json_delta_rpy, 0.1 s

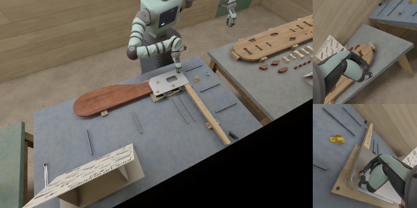R 511 -237 46, 0 0 -100, 87 -50 0, 3, tips 12 26 91, 16 46 93, 6 37 54. L 466 356 150, 0 0 -100, -98 20 -1, 12, tips 13 -27 104, 18 -52 105, 3 -52 105. Base. Camera 1018 -820 845, -42 31 -85, 62 78 -3

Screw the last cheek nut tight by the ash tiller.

{"right": {"position": {"x": -0.9, "y": 0.6, "z": 0.1}, "rotation": {"roll": -0.1, "pitch": -0.1, "yaw": -3.9}, "grip": 0.00}, "left": {"grip": 0.16}}
